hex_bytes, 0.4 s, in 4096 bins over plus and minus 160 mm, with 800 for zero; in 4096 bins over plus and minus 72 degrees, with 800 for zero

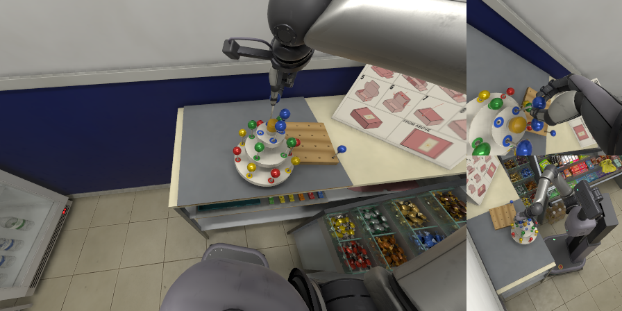R 97 241 324, 0 100 -5, 35 4 93, 19, tips 12 24 104, 20 55 105, 5 56 105, -9 35 47. Base. Head 9 56. Camera 511, 0 83 55, 100 0 0

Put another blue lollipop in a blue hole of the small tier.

8057F781E7F3807803F33800800800800800800800800800800800800800800800800800
